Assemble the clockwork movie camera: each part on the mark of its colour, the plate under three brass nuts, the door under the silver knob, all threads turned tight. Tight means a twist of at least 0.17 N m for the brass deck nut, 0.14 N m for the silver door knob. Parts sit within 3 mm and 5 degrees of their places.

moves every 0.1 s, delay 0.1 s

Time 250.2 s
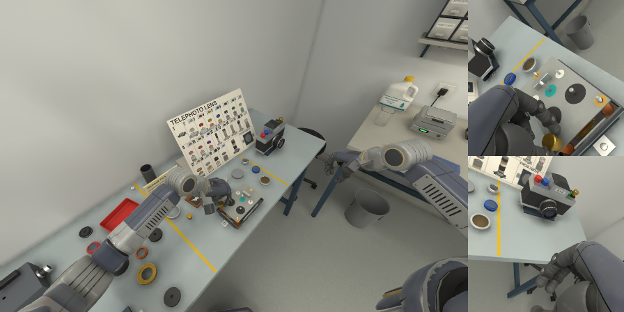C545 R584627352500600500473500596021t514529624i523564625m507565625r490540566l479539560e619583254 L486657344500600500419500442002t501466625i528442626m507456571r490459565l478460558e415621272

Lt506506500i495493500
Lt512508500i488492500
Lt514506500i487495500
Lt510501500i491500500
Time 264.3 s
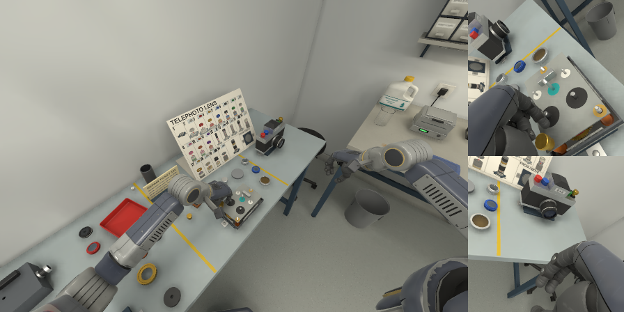C545 R584627352500600500473500596021t514529624i523564625m507565625r490540566l479539560e619583254 L487657341500600499434499425023t515480624i515426625m506456574r490460566l478461559e418625266

L499499499500492500500
L500500499500493500500
L500500499500496500500
hold
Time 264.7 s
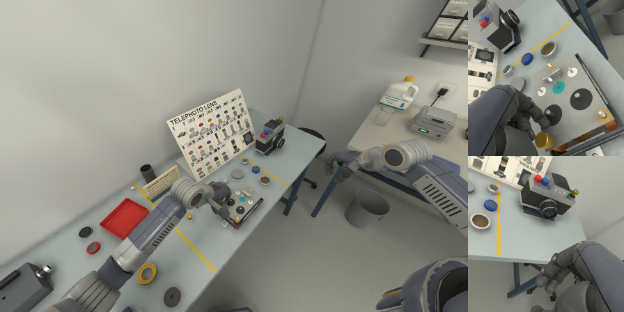C545 R584627352500600500473500596021t514529624i523564625m507565625r490540566l479539560e619583254 L487657341500600499442499418023t515480624i515426625m506456574r490460566l478461559e420626265

hold
Lt500496500i500504500
hold
Lt500496500i500505500
Lt500496500i500505500
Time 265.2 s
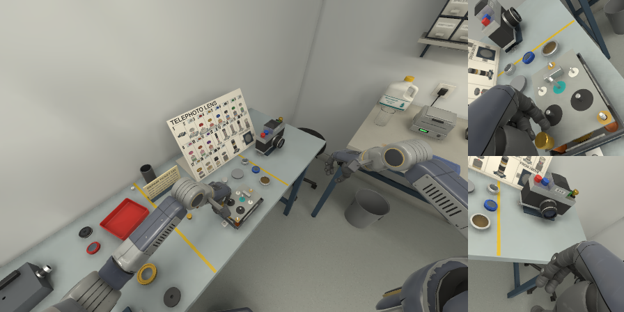C545 R584627352500600500473500596021t514529624i523564625m507565625r490540566l479539560e619583254 L487657341500600499443499418019t515477624i515429625m506456574r490460566l478461559e420626265

hold
Lt500497500i500505500
Lt500496500i500505500
Li499500500
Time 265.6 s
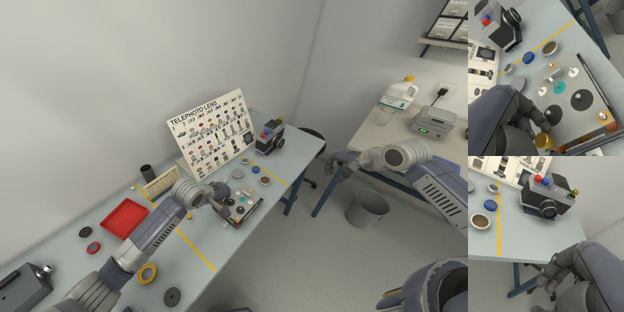C545 R584627352500600500473500596021t514529624i523564625m507565625r490540566l479539560e619583254 L487657341500600499443499418013t515473624i515434626m506456574r490460566l478461559e420626265

Lt500496500i500499500
Lt500496500
hold
Lt500496500
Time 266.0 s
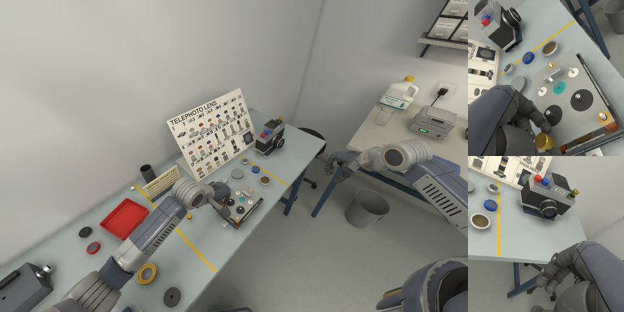C545 R584627352500600500473500596021t514529624i523564625m507565625r490540566l479539560e619583254 L487657341500600499443499418008t516468624i515434626m506456574r490460566l478461559e420626265

Lt499496500
hold
Lt500496500
Lt500496500
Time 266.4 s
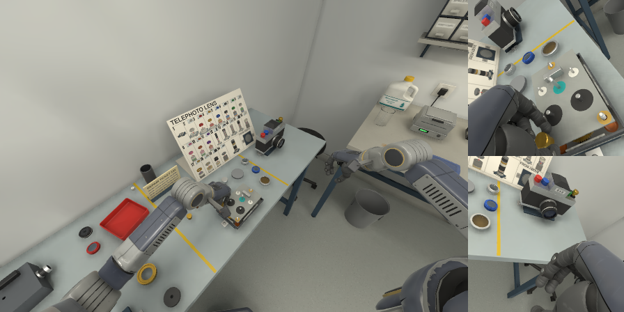C545 R584627352500600500473500596021t514529624i523564625m507565625r490540566l479539560e619583254 L487657341500600499443499418004t515464624i516434626m506456574r490460566l478461559e420626265

Lt500496500
Lt500496500
Lt500496500
Lt500495498i500507498
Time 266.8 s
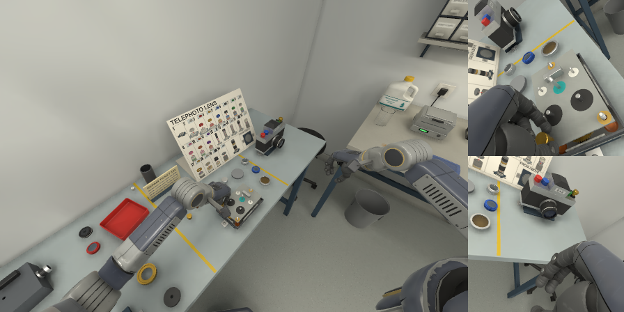C545 R584627352500600500473500596021t514529624i523564625m507565625r490540566l479539560e619583254 L487657341500600499443499418001t515460625i516434626m506456574r490460566l478461559e420626265

L499499499t501486494i502517495m500500497r500500497l501500498
Lt502484493i503519494
Lt501484493i503518494m500500497r500500497l501499497
Lt501484492i503516493m500500497r500500497
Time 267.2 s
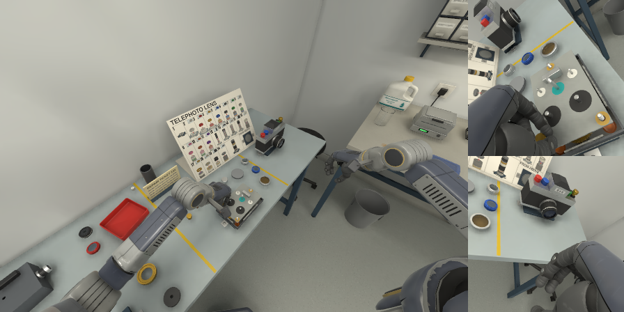C545 R584627352500600500473500596021t514529624i523564625m507565625r490540566l479539560e619583254 L487657341500600499442499418000t517453622i517442624m506456572r490460564l479461558e420626265

L497499500t501481490i503520491m500500497r500500497l501500498
Lt498505503i498497502m500500504r500500504l500501503
L498499500t497504503i498498502l500501504
Li500500501
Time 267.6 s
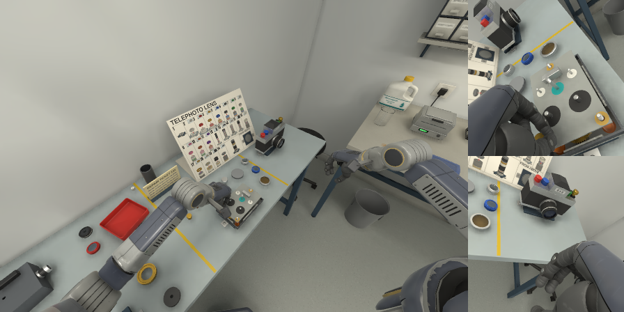C545 R584627352500600500473500596021t514529624i523564625m507565625r490540566l479539560e619583254 L487657341500600499442499418000t517454623i516442625m507457572r490460564l479461557e420626265

L498500500i500503501
Lt499501500i500504500
L498500499i500505500
Lt500499499i501507499
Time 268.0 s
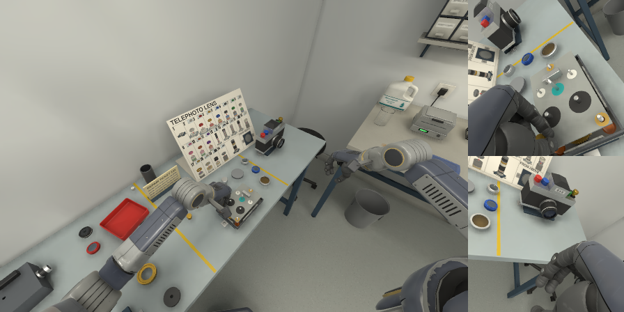C545 R584627352500600500473500596021t514529624i523564625m507565625r490540566l479539560e619583254 L487657341500600499442499418000t515457625i516443626m507456574r490460566l479461560e420626265

Lt501484493i503517493m500500498r500500498l500500499
Lt503470485i506530484m500500497r500500497l500500497
Lt505462478i508536477m500500497l501500497
Lt505463479i507535478m500500497r500500497
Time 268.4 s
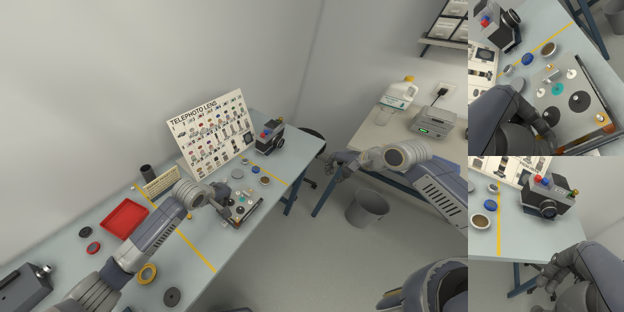C545 R584627352500600500473500596021t514529624i523564625m507565625r490540566l479539560e619583254 L487657340500600499442499418000t515456624i517447625m507456572r490460564l479461558e420626265

L499499500m500500497r500500497l501499497
Lm500500497
Lm500500497r500500497l500500498
Lm500500497r500500497l500500498
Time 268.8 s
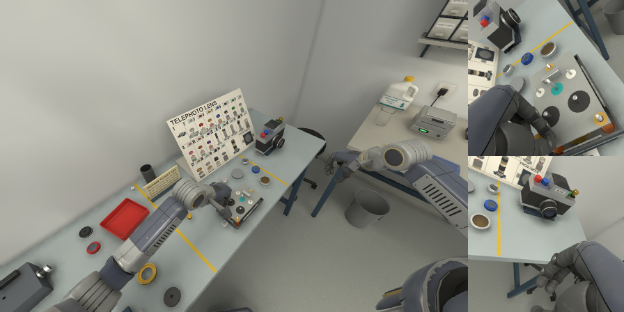C545 R584627352500600500473500596021t514529624i523564625m507565625r490540566l479539560e619583254 L488657340500600499442499418000t514455624i517447625m507456568r490460561l479460555e420626265

Lm500500497l500500498
Lm500500497r500499498l500499498
L499499500m500500497r500499498
Lm500499498l500499499
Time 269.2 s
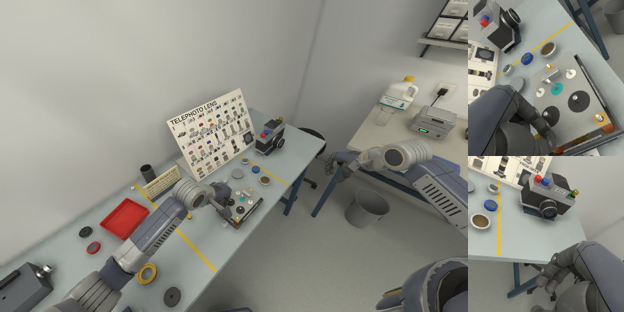C545 R584627352500600500473500596021t514529624i523564625m507565625r490540566l479539560e619584254 L488657340500600499443499418000t514455624i517447625m507456565r490460558l479460552e420626265

Lr499499499l500499499
Lm500499499
Lr500499499
L499499499r500498499
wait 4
Lt506467480i506533479
Lt504483491i503519490m500501503r500501502l500500501
Lt502509499i499495498m500501504r500501504l500501503
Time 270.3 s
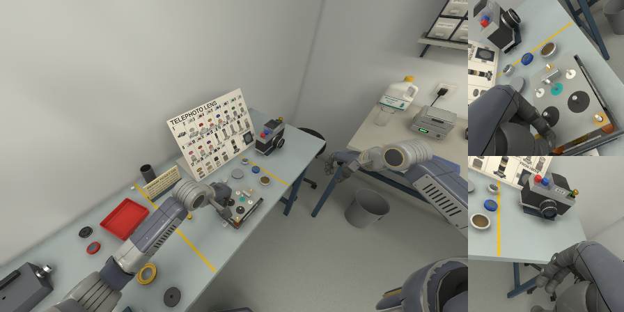C545 R584627352500600500473500596021t514529624i523564625m507565625r490540566l479539560e619584254 L488657340500600499443499418000t514455623i517447625m507455563r490457556l478458551e420626265

Lt502522501i498481500m500501510r500502509l501502507
Lt501523501i498480501l501502507
Li498483502
Lt499508500i499494500m500500502r500500502
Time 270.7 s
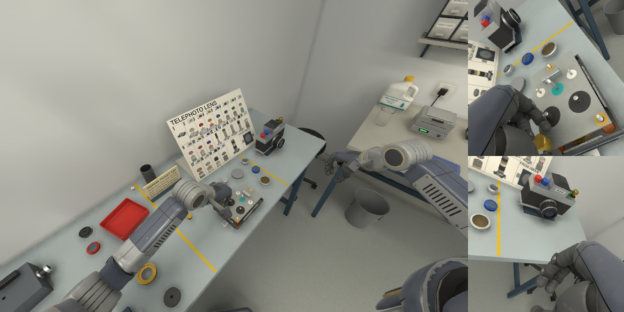C545 R584627352500600500473500596021t514529624i523564625m507565625r490540566l479539560e619583254 L488657340500600499443499418020t516477624i515428625m507456573r490459565l479461559e420626265

Li500499500m500500502
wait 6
L499500499
hold
hold
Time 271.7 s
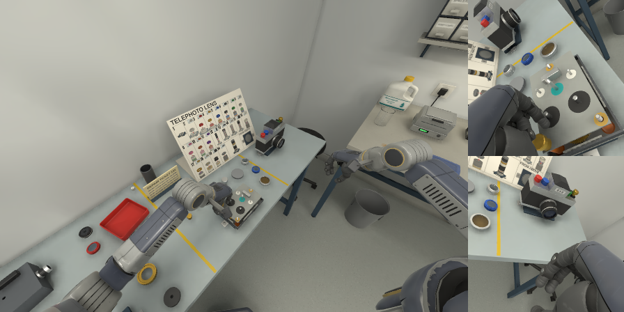C545 R584627352500600500473500596021t514529624i523564625m507565625r490540566l479539560e619583254 L488657340500600499443499418024t515480624i515427625m507456575r490459566l479461559e420626265

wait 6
L499499499500497500500
L499499499500494500500
L500499498500493500500
L500500499500492500500
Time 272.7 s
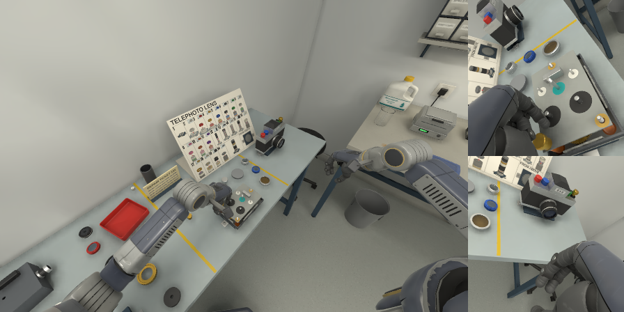C545 R584627352500600500473500596021t514529624i523564625m507565625r490540566l479539560e619583254 L488657340500600499446499416024t515480624i515427625m507456575r490459566l479461559e421627265

L499500499500492500500
L499499499500492500500
L499499499500493500500
L499500499500493500500
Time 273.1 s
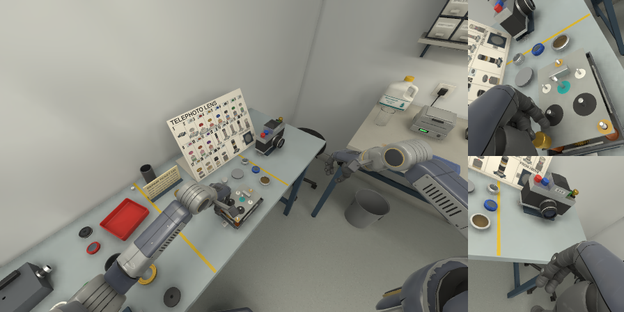C545 R584627352500600500473500596021t514529624i523564625m507565625r490540566l479539560e619583254 L488657340500600499458499409024t515480624i515427625m507456575r490459566l479461559e423628264

L499500498500492500500
L499499499501492500500
L500499499501493500500
L499499499500493500500
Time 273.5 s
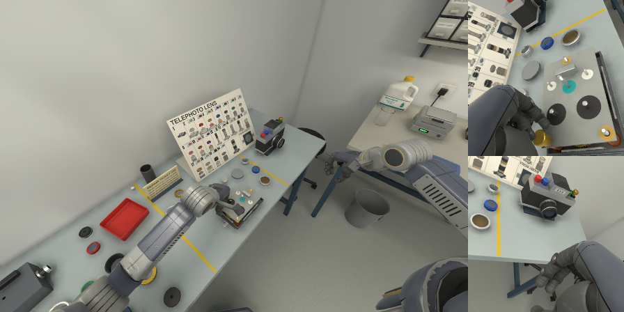C545 R584627352500600500473500596021t514529624i523564625m507565625r490540566l479539560e619583254 L488657340500600499468499405024t515480624i515427625m507456575r490459566l479461559e425628263

hold
hold
hold
Lt500495500i500505500
hold
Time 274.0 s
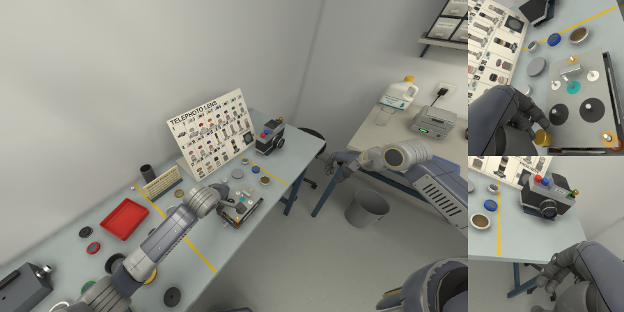C545 R584627352500600500473500596021t514529624i523564625m507565625r490540566l479539560e619583254 L487657340500600499474499403024t515480624i515427625m507456575r490459566l479461559e426629263

Li500505500
Lt500496500i499500500
hold
Lt500497501i500499500
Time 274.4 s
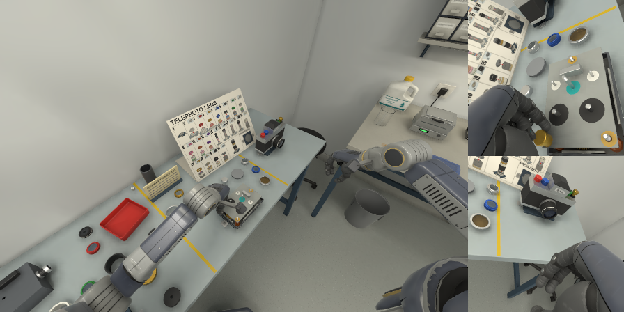C545 R584627352500600500473500596021t514529624i523564625m507565625r490540566l479539560e619583254 L488657340500600499474499404017t515475624i515430626m507456575r490459566l479461559e426629263

Lt500497500
Lt500496500
Lt500495500
hold
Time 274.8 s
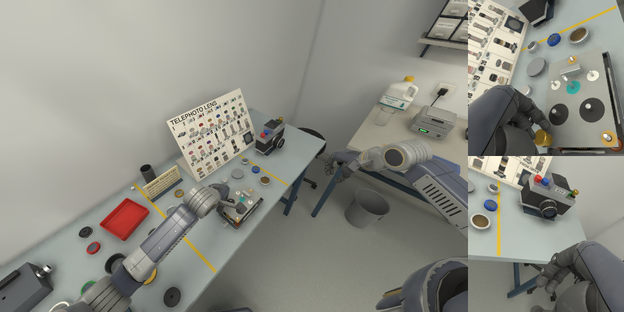C545 R584627352500600500473500596021t514529624i523564625m507565625r490540566l479539560e619583254 L487657340500600499474499404012t515469624i515429626m507456575r490459566l479461559e426629263

Lt500496500
Lt500495500
hold
Lt500496500
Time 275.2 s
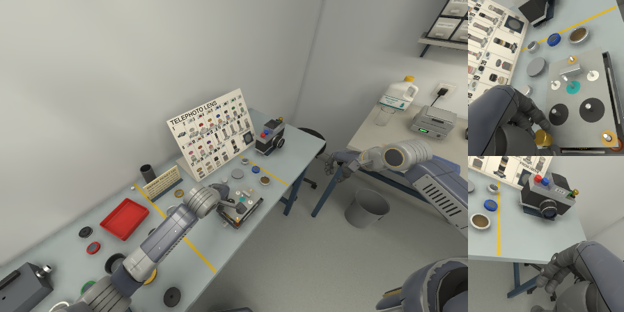C545 R584627352500600500473500596021t514529624i523564625m507565625r490540566l479539560e619583254 L487657340500600499474499404007t515464625i515429626m507456575r490459566l479461559e426629263

Lt500495500
hold
Lt500495500
Lt500496498i500507499m500500499
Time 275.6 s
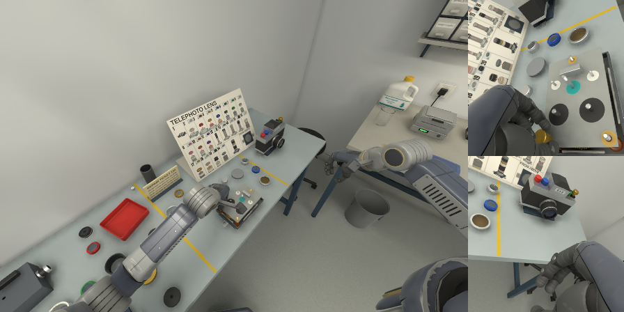C545 R584627352500600500473500596021t514529624i523564625m507565625r490540566l479539560e619583254 L488657340500600499474499404002t515460625i515429626m507456575r490459566l479461559e426629263

Lt501485493i502519495m500500497r500500498l500500498
Lt503474486i504531489r500500497
L499500498t504469482i506536483m500500497r500500497l501500497
Lt504475485i506529485m500500497r500500497
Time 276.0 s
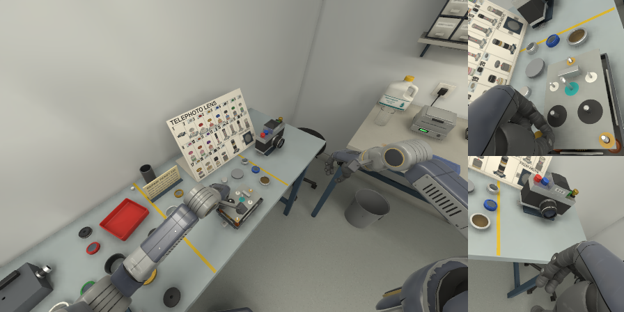C545 R584628352500600500473500596021t514529624i523564625m507565625r490540566l479539560e619583254 L488657340500600499473499404000t517449620i516440623m507456572r490459564l479461557e425629263

Lm500500497r500500497l501499498
L498500500t498510505i499497502m499500504r500500504l500500503
L498500500t498509505i500499502
hold
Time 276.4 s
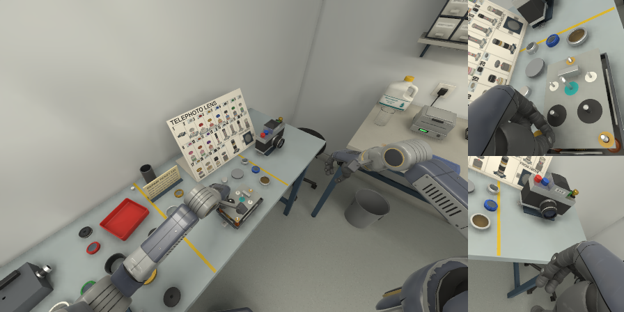C545 R584627352500600500473500596021t514529624i523564625m507565625r490540566l479539560e619583254 L488657340500600499473499404000t516453623i516439625m506456573r490460565l479461558e426629264

Li500503501m500500501
Li500504500
L499499499i500505500
Li500507500
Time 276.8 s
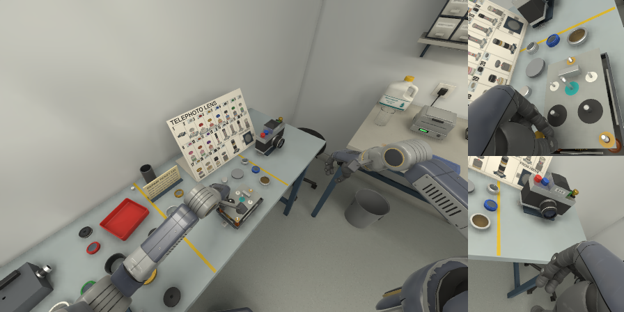C545 R584627352500600500473500596021t514529624i523564625m507565625r490540566l479539560e619583254 L488657340500600499473499404000t515456625i516441626m506456574r490460566l479461559e426629264

hold
Lt500495498i501508498
Lt501486494i503516494m500500498r500500498l500500499
L498500499t502484493i503515493m500500497l500500498
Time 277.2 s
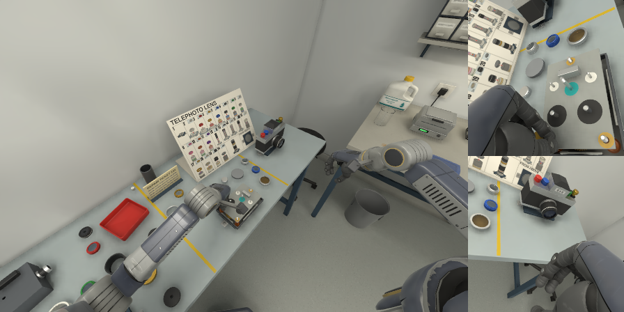C545 R584627352500600500473500596021t514529624i523564625m507565625r490540566l479539560e619583254 L488657340500600499474499404000t515457625i517447626m506456574r490460566l479461559e426629264

Lt501495497i501506497m500500498l500500499
Lt500512500i498490500m500500501r500500501l500500501
Lt500521500i497481500m500500503
Lt500521500i498481500
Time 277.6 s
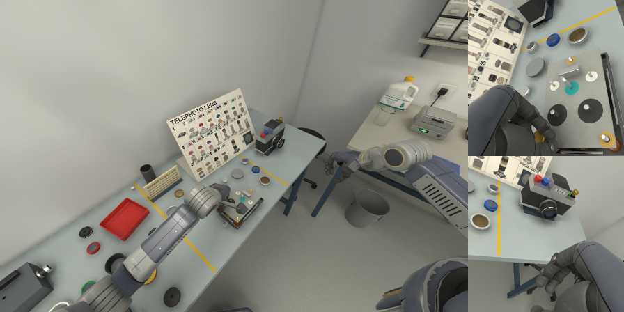C545 R584627352500600500473500596021t514529624i523564625m507565625r490540566l479539560e619583254 L488657340500600499474499404000t515461624i517444625m506456573r490460565l479461559e426629264

Lt500514500i499484500m500500501
hold
Li500498500
Li500502500
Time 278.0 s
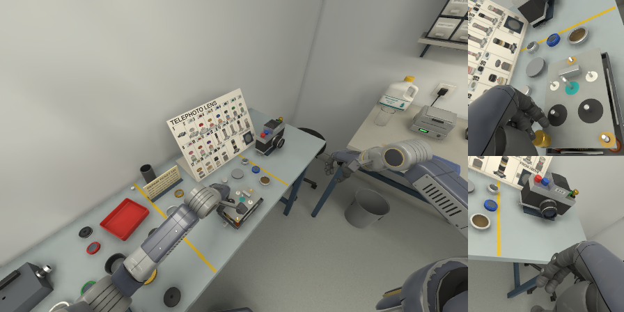C545 R584627352500600500473500596021t514529624i523564625m507565625r490540566l479539560e619583254 L488657340500600499474499404024t515479624i515425625m506456574r490460566l479461559e426629264

hold
hold
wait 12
L499499499500507500500
L499499499500513500500
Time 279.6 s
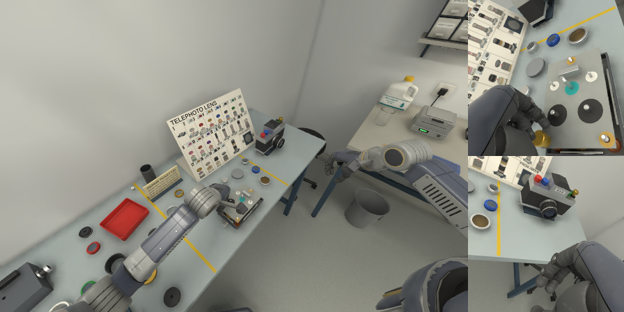C545 R584627352500600500473500596021t514529624i523564625m507565625r490540566l479539560e619583254 L488657340500600499470499405023t515480624i515427625m506456574r490460566l479461559e425628264

L499499499500515499500
L499500499500515499500
L499500499501515500500
L499499499501515500500
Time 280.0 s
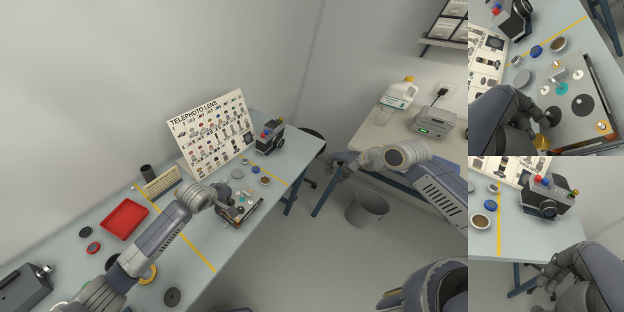C545 R584627352500600500473500596021t514529624i523564625m507565625r490540566l479539560e619583254 L488657340500600499451499413023t515480624i515427625m506456574r490460566l479461559e423628264

L499499499500515499500
L499499499500515499500
L499499499500515500500
L499499499500515500500e491491511
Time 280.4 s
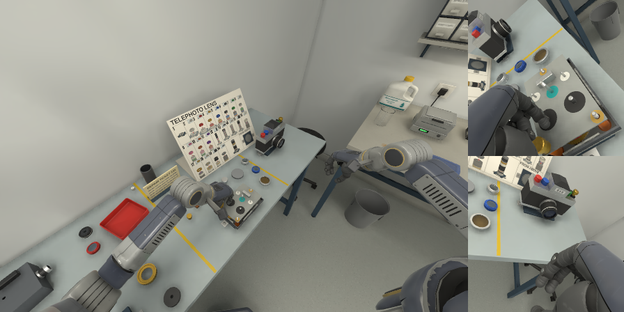C545 R584627352500600500473500596021t514529624i523564625m507565625r490540566l479539560e619583254 L488657340500600499430500428023t515480624i515427625m506456574r490460566l479461559e419625266

L499500499500515499500
L499499499500514499500
L499499499500509500500
hold
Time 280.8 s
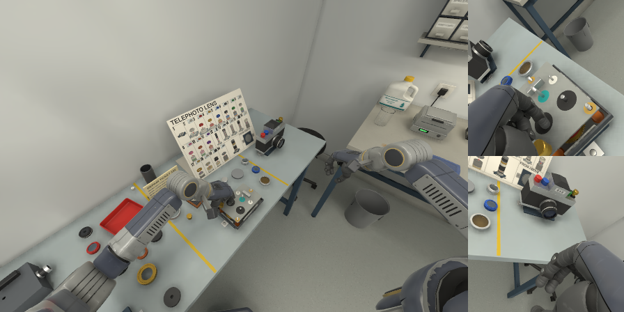C545 R584628352500600500473500596021t514529624i523564625m507565625r490540566l479539560e619584254 L488657340500600499418500443023t515480624i515427625m506456574r490460566l479461559e417622270

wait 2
Lt500496500i500505500
hold
Lt500496500i500505500
Lt500496500i500505500
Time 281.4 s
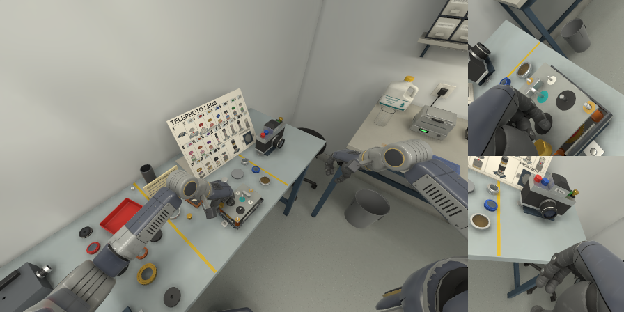C545 R584627352500600500473500596021t514529624i523564625m507565625r490540566l479539560e619584254 L488657340500600499418500443018t515476624i516431625m506456574r490460566l479461559e417622270

Li500505500
Lt500497500i500505500
Lt500496500i500505500
Li500505500
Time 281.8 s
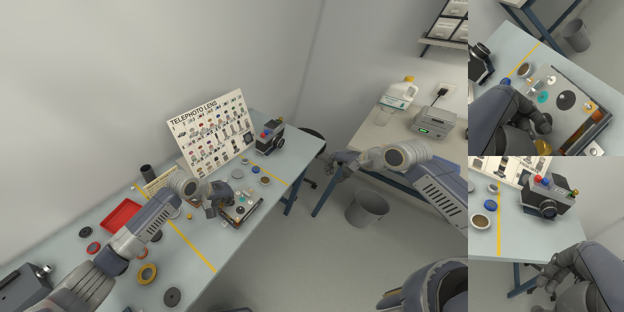C545 R584627352500600500473500596021t514529624i523564625m507565625r490540566l479539560e619584254 L488657340500600499418500443012t515473624i516436626m506456574r490460566l479461559e416622270

Lt499496500i500505500
Lt499496500i500505500
Lt500496500i501505500
Lt500496500i501506500
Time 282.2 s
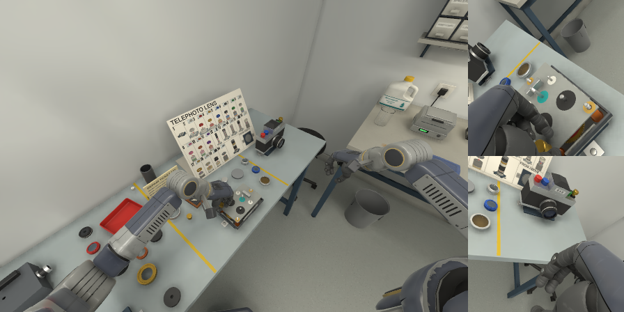C545 R584628352500600500473500596021t514529624i523564625m507565625r490540566l479539560e619584254 L488657340500600499418500443004t515468624i516442626m506456574r490460566l479461559e417622270

Lt500496500i501506500
Lt500496500
Lt500496500i500503499
Lt500496500
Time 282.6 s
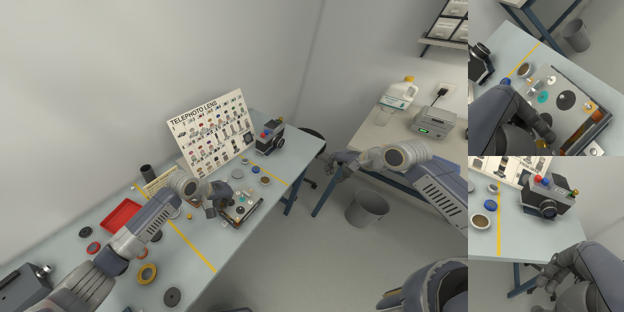C545 R584627352500600500473500596021t514529624i523564625m507565625r490540566l479539560e619584254 L488657340500600499418500443000t515463624i517448626m506456574r490460566l479461559e416622270

Lt500496500
Lt500495500
Lt501496499i501505499
Lt502484493i503517493m500500498r500500498l500500498
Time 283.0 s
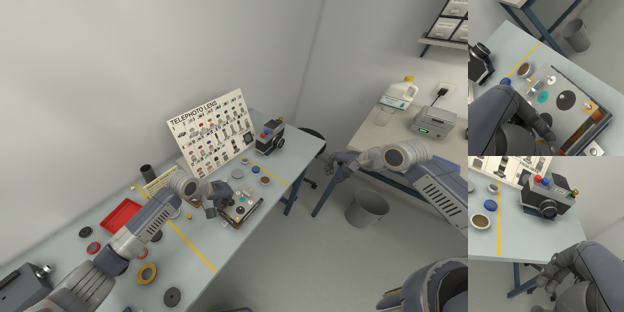C545 R584628352500600500473500596021t514529624i523564625m507565625r490540566l479539560e619584254 L488657340500600499418500443000t515460625i516448626m506456574r490460566l479461559e416622270

Lt503471485i506531484m500500497r500500497
Lt505463479i507537476m500500497l501500497
Lm500500497r500500497
Li507536477m500500497r500500497l501499498
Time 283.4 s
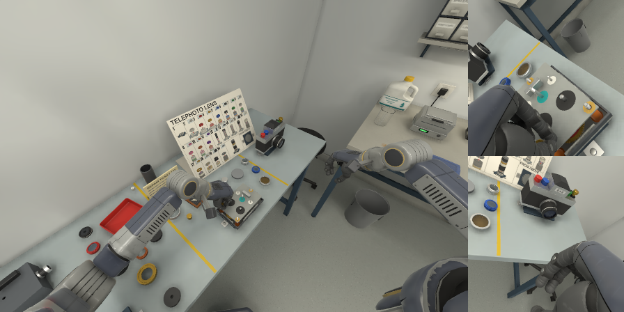C545 R584627352500600500473500596021t514529624i523564625m507565625r490540566l479539560e619584254 L488657340500600499418500443000t513458623i518451625m506456572r490460563l479461557e416622270

Lm500500497r500500497l501499498
L499500500m500500497r500500497l500500498
Lt506474488i504524487m500500497r500500497l500500498
Lt506481493i503517492m500500497r500499498
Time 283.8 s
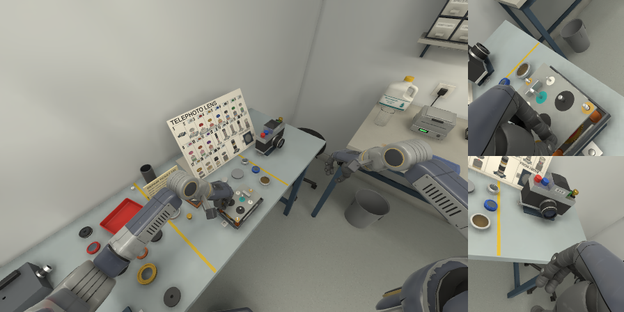C545 R584627352500600500473500596021t514529624i523564625m507565625r490540566l479539560e619584254 L488657340500600499418500443000t511458623i518452624m506456567r490460560l479460554e417622270

Lt506479492i503519491m500499499l500499499
Lt506473488i504525487
L499499499t504489497i502509497m500500501r499499501l500500501
Lt503499500i499498500m500501503r499500503l500501503
Lm500501505r500501505l500501504
Lm500500506r500501505l500501504
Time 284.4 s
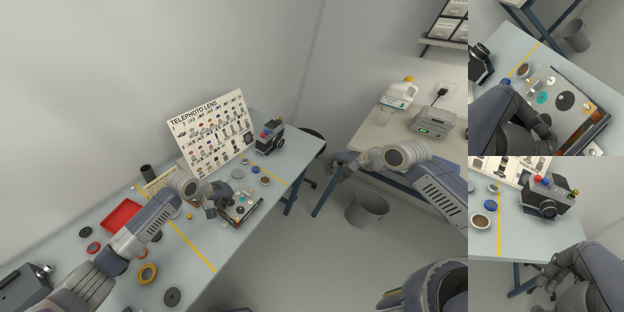C545 R584628352500600500473500596021t514529624i523564625m507565625r490540566l479539560e619584254 L488657340500600499418500443000t513460625i518450625m506456568r490459560l478460555e417622270

Lr500501504l501501503
Lm500500503
Lr500500502l500500501
Ll500500501
Lm500500501
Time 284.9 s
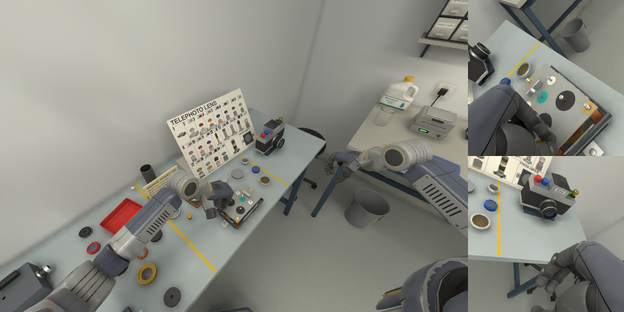C545 R584627352500600500473500596021t514529624i523564625m507565625r490540566l479539560e619584254 L488657340500600499418500443000t513461625i517450625m506457574r490460566l479461559e417622270

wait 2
L499500499500501500500
L499500499500502500500
L499499499500503500500
L499499499500504500500
L499499499500504500500
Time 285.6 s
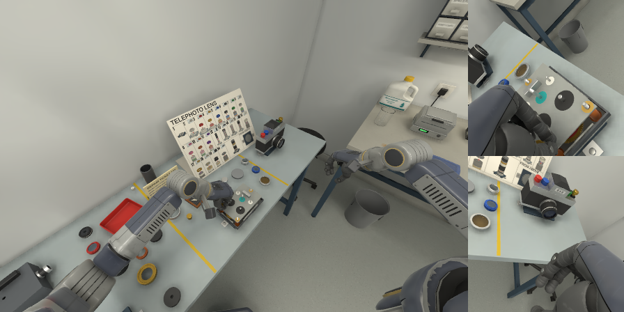C545 R584627352500600500473500596021t514529624i523564625m507565625r490540566l479539560e619584254 L488657340500600499416499446000t513461625i517450625m506457574r490460566l479461559e416622271

L499499499500504500500
L499500499500504500500
L499500499500504499500
L499499499500504499500
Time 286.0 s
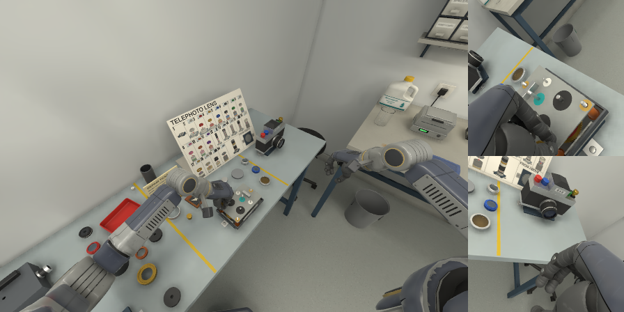C545 R584627352500600500473500596021t514529624i523564625m507565625r490540566l479539560e619584254 L488657340500600499412499452000t513461625i517450625m506457574r490460566l479461559e416621272

L499499499500503500500
L499499499500503500500
L499499499500504500500
L499499499500504500500
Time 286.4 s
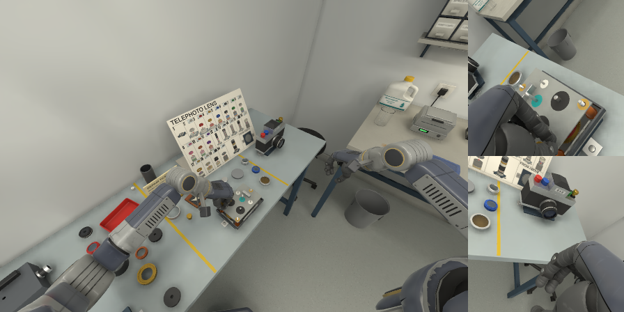C545 R584627352500600500473500596021t514529624i523564625m507565625r490540566l479539560e619584254 L488657340500600499410500456000t513461625i517450625m506457574r490460566l479461559e416620273

L499500499501504500500
L500500499501504500500
L499499499500503500500
L499499499500503500500
